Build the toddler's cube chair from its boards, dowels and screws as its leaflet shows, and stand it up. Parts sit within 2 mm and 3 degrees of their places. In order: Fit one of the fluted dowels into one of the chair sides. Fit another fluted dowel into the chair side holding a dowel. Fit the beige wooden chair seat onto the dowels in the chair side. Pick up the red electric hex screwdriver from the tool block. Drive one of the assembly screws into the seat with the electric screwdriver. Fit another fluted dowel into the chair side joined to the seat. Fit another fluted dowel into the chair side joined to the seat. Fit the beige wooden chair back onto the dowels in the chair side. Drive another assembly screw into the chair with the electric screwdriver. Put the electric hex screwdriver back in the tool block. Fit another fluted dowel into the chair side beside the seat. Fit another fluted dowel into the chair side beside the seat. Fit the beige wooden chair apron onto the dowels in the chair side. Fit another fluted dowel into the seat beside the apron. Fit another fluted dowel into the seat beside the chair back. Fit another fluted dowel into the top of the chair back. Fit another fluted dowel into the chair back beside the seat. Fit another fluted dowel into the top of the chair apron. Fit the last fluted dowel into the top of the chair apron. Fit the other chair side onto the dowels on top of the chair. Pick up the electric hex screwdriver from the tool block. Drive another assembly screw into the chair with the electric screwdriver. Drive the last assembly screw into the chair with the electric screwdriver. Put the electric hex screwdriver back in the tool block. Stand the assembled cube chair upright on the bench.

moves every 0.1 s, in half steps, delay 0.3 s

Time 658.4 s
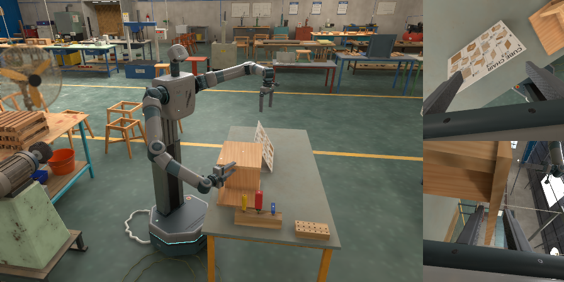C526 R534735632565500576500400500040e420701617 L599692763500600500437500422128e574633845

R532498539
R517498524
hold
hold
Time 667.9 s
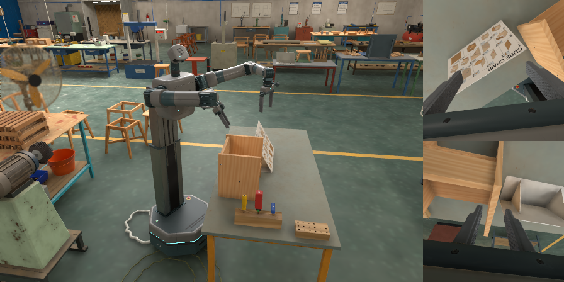C526 R529713732549587491518500598045e492636656 L599693764500600500437500422128e574633844

hold
hold
hold
hold
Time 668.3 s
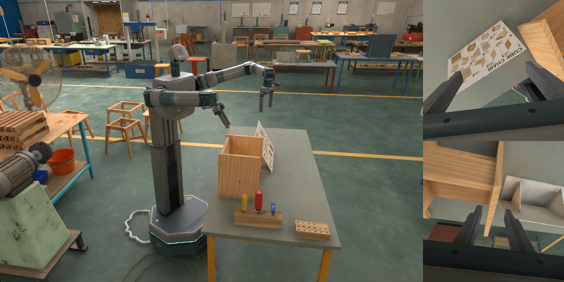C526 R529712732549587491518500598045e492636656 L599693764500600500437500422128e574633844

hold
hold
hold
hold
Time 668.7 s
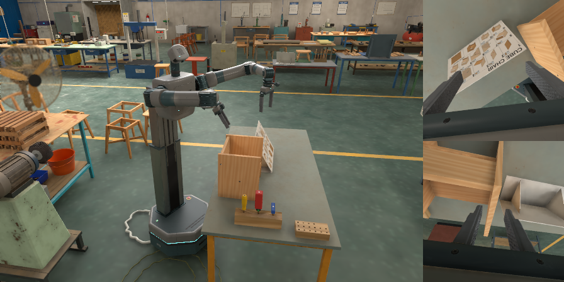C526 R529712732549587491518500598045e492636656 L599693764500600500437500422128e574633844

done
